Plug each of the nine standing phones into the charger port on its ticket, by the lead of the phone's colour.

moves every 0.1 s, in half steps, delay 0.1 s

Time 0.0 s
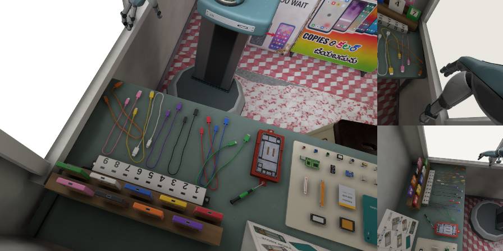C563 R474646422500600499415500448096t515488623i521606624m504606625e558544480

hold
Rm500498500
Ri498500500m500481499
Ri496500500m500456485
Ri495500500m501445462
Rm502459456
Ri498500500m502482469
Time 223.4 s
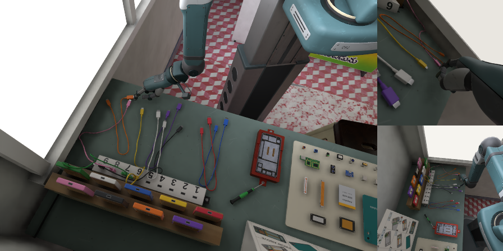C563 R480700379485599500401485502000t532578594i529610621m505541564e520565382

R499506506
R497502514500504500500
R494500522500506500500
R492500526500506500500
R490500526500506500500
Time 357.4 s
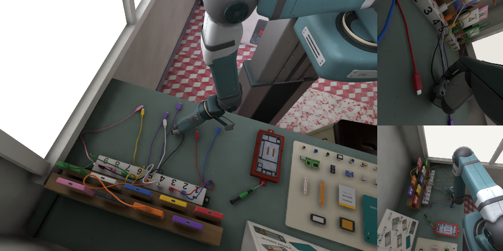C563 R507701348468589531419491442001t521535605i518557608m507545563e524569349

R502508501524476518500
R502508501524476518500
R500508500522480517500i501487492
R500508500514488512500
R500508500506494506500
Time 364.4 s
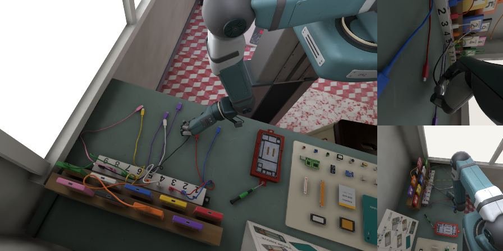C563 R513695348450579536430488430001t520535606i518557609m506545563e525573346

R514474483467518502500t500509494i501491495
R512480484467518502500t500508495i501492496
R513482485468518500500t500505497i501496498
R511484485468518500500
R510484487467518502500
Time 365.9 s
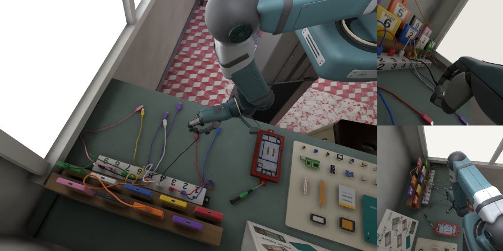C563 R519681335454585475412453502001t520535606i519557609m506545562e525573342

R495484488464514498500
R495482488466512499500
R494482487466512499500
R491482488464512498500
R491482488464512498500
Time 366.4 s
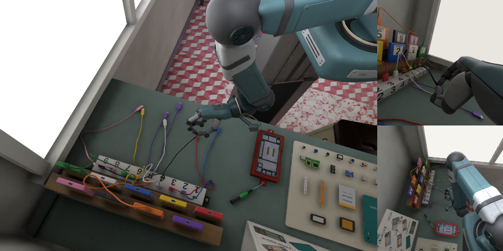C563 R517675330451572451413461529001t520535606i519557609m506545562e526572341

R491482488464510498500
R489482487464510498500
R489480487463510500500
R489480487462508499500
R489482487463508497500
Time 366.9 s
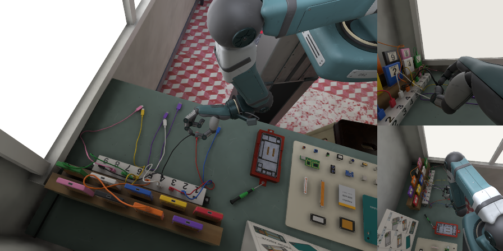C563 R515670326448555435415474546001t520535606i519557609m506545562e526572339

R489484487465508496500
R490486490471506498500
R493490492480504498500
R498494496489502499500
hold
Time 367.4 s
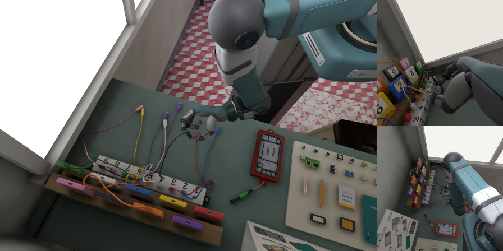C563 R512666323446541427417488554001t520535606i519557609m506545562e526572337

hold
hold
R497504505510500499500t500508496i501493497m500500501
R497510510522498498500t500509495i501492496
R497514514529496498500t500511494i501491495
R497516517533496498500
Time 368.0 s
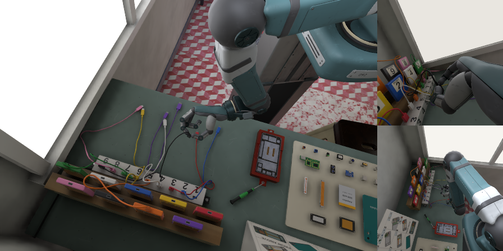C563 R512668325447548430416483552001t519535606i518557609m506545563e526570339

R497516517534494496500i502490495m500500499
R496516519535494495500
R495518518535492495500
R495518518535490495500
R495518518535490495500
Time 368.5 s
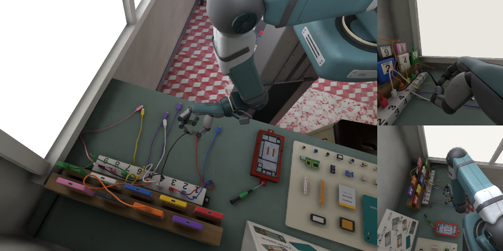C563 R511673330453570447413471539001t519535606i518557609m506545562e525566343

R496518519533490494500
R496518519533488494500
R495518518533488494500
R495518518533486491500
R496518516533486491500
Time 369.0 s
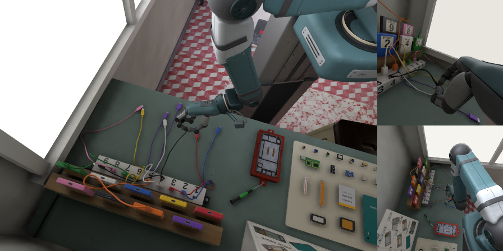C563 R510679336462586467408467520001t519535606i518557609m506545562e524561346

R496518516532484493500t501512494
R495520518532484493500t501511494
R495520518530484492500
R496522519530482492500
R496522516530482492500
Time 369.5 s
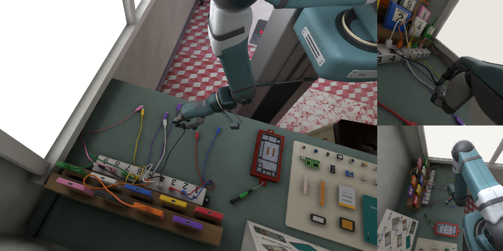C563 R509685341472595489404471496001t519535606i518557609m506545562e524559348

R496522516530480492500
R495522518528480491500
R495524518528480491500
R496526516528478491500
R498530515526478492500
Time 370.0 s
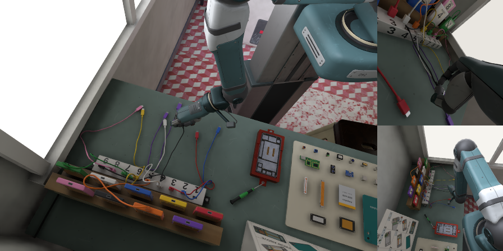C563 R508691347480597511405483472001t519535606i518557609m506545562e524559350

R498536512521484496500
R499538506513488498500
R499528502506494501500
R500518500502498501500
R500510500
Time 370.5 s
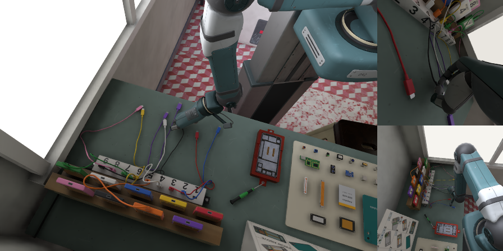C563 R508700349480596522409490459001t519535606i518557609m506545562e524565351

hold
hold
hold
R503502499490510497500t501508496i501492497
R503506499482522492500t501506496i501494497
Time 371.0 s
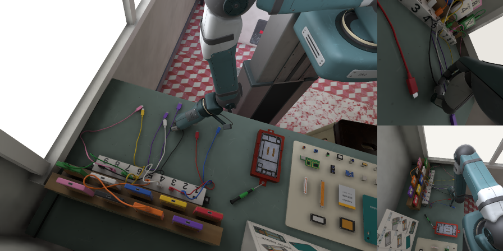C563 R508701349483597518407490464001t519535606i518557609m506545562e524566351

R502508501477526492500t500505498i501495498
R501508503478526494500t500504498m500500501
R502506501480524495500t500503499i501496498m500500502
R502506501481522496500
R502504501489514499500m500500502
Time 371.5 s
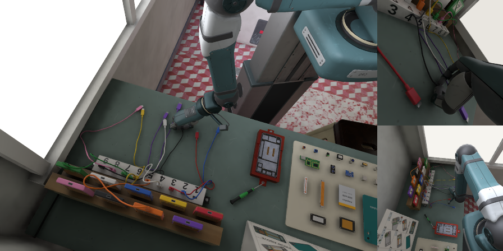C563 R508702349490599503401490488001t518535606i519557609m506545564e523566353

hold
R500504500t500504498
hold
Rt500503499i500497499
R500502500t500501500i500499500
R500498500t500499500i500501500
Rt500496500i500503500
R501500503t501495502i500504500
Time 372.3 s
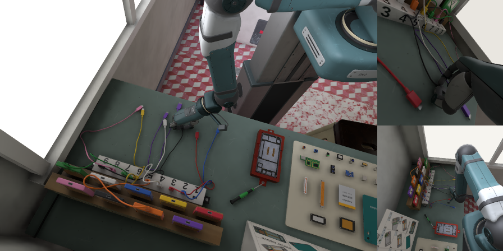C563 R508702348490599502401490488003t518534606i518558609m506545565e523566353

R499500506500502500500t500497500
R499500511t500501500i500503500m500499503
R498500508500502500500
Rt499505500i500494499m500499509
Rt499505500i500494499m500500507
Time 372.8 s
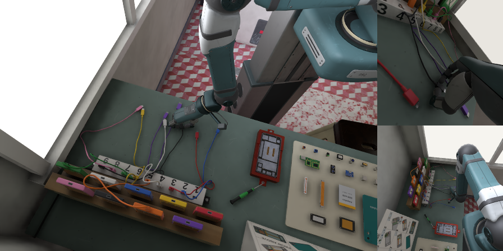C563 R508702350490599502401490490005t518533606i518561609m506543569e523566354

R500502500i500494499
Rt500499500i500499499
Rt500499499i500498498m500500498
Rm500500497
Rt500501499i500497499m500500497
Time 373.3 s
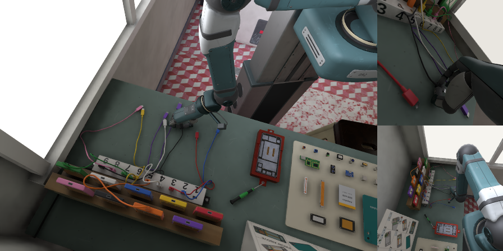C563 R508702350490599502401490490002t517534606i518558608m506544573e523566354

R500500500502498501500t501503499m500500497
R500502500509490500500t501506498i501494498m500500497
R500504500517480503500t501510496i502491495m500500497
R500502500523474504500t501510495i502490494m500500497
R501502498524472507500t501511495i502489494m500500497
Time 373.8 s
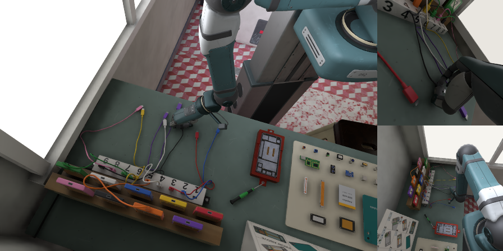C563 R508702350488599510403490479001t518535605i519557608m506544568e523566354

R501504498524472507500m500500497
R500504500523474508500m500500497
R500504500523474508500m500501498
R500504500522474510500
R501504498523476513500
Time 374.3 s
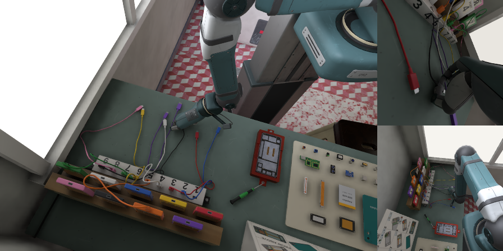C563 R507702351477594526412491454001t519535605i518557608m506544564e524568351

R503506499523476513500
R502506501524476514500
R500506500523476516500
R500506500522478517500
R500506500522480517500
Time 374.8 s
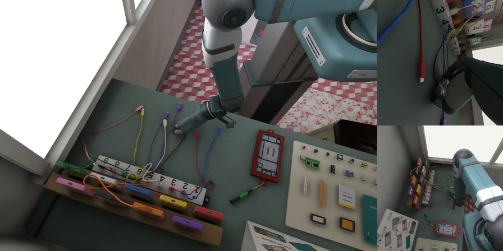C563 R507701351458583538425492434001t518535605i518558608m506545564e524574349

R502506501514488512500
hold
hold
hold
R498480492498500499500
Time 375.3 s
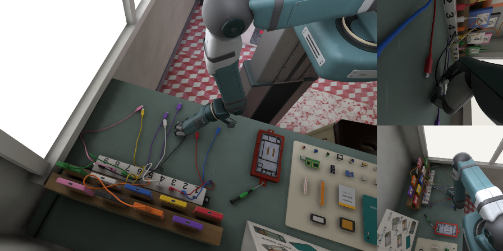C563 R507701351450576541430492429001t518535605i518558608m506545564e525576349

R496456484493502501500
R491448479481508501500
R492454477472514500500
R494462478468518500500
R494468478468518500500
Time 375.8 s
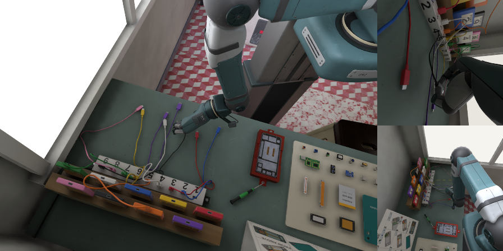C563 R505690345453583530424480438001t518535606i518557608m506545564e524565346

R493474480468518500500
R495476481469518498500
R495476481469518498500
R495476481468518500500
R495478481466518499500
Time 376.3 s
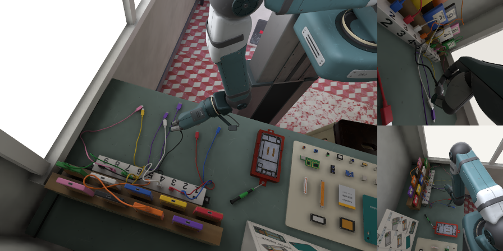C563 R504684340457590513416466457001t518535606i518557608m506545564e525560344

R495480481466516499500
R492478482468516500500
R492478482467516497500
R492478482467516497500
R492480482467514497500
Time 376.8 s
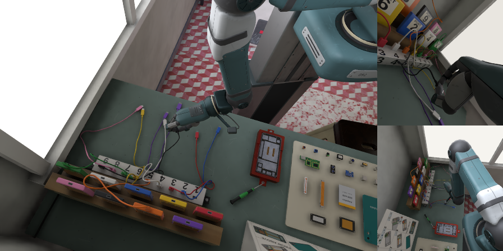C563 R502678334459591491411458483001t518535606i518557608m506545564e525556343

R490480481466514499500
R490480481466514499500
R489480480465514496500
R489478480465514496500
R489480480465512496500
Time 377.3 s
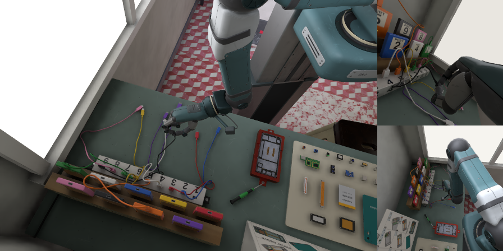C563 R499672328459585468409459508001t518535606i518557608m506545564e526554341

R489480480465512496500
R487480479465512496500
R485480478465512496500
R485480478465512496500
R487480479465512496500
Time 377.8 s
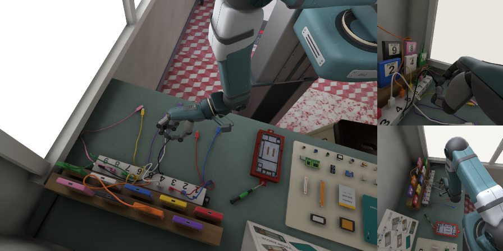C563 R496666321457573447410469531001t518535606i518557608m506545564e527552338

R487482479465510496500
R485482478465510496500
R485482478465510494500
R487482479466510495500
R489486482472508496500
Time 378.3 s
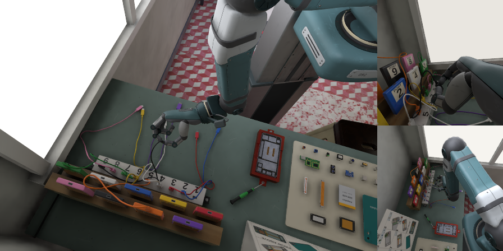C563 R491660314453553429413488548001t518535606i518557608m506545564e528551335

R493490489480504498500
R494494494489502499500
R498498499
hold
R502500501500500500500
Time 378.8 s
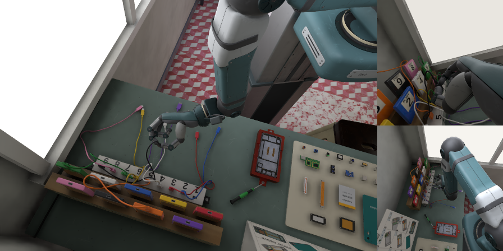C563 R490658312452547426414494551001t518535606i518557608m506545564e528551334

R497498498
R483488486497500501500
R465476473494498503500
R448464461491498504500
R437458453488498505500
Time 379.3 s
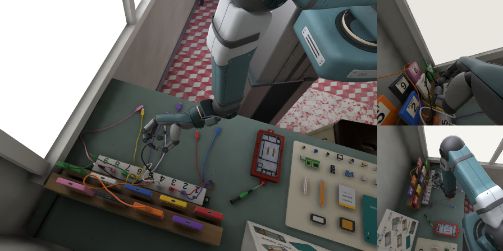C563 R483654307452543423414495551001t518535606i518557608m506545564e529547333

R435456449488498505500
R437456453489498503500
R448464461492498502500
R465474473494500503500
R480486486496500502500
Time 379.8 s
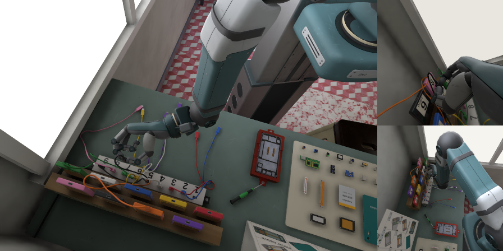C563 R468643295452533419413497549001t518535606i518557608m506545564e532542330

hold
hold
hold
hold
R488500493
R473500482499498502500
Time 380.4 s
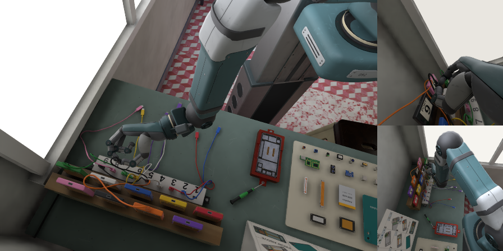C563 R466643294452533419413496549001t518535606i518557608m506545564e532543330

R464500470
R463502463500496500500
R469502457500494500500
R481502452499494502500
R495504449500492500500
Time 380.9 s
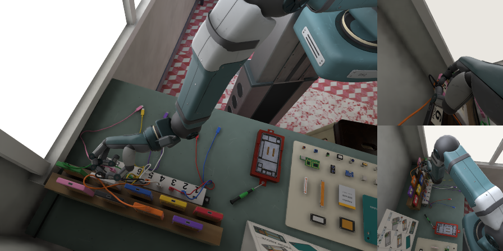C563 R459643284455532416411496546001t518535606i518557608m506545564e532547326

R509508452500492500500
R517506466500494500500
R520506481500496500500
R514504492
hold
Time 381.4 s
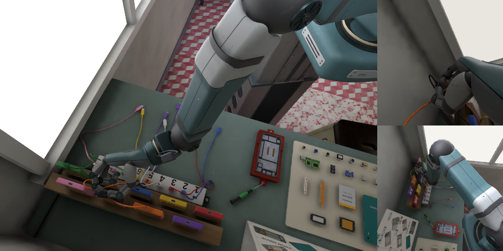C563 R462645276460532414409496541001t518535606i518557608m506545564e534548322

hold
hold
R503504499500500500500
R503506499
R500506500
hold
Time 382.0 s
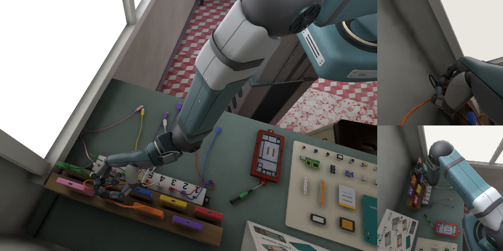C563 R462646276460532414409496541001t518535606i518557608m506545564e534549322

R500500500
hold
hold
hold
R500502500
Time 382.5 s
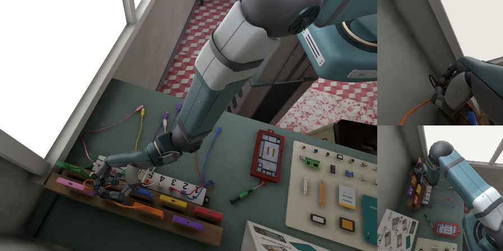C563 R462646276460532414409496541001t518535606i518557608m506545564e534549322

R500504500
R500504500
R500504500
R500506500
hold
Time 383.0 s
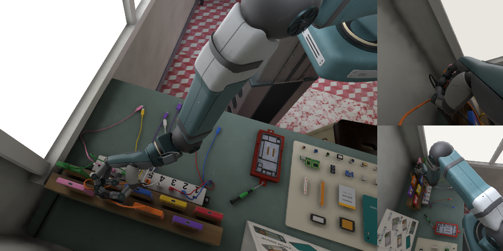C563 R462647276460532414409496541001t518535606i519557608m506545564e533550322

hold
hold
hold
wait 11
R499504497
Rt501516491i503483489m500500499
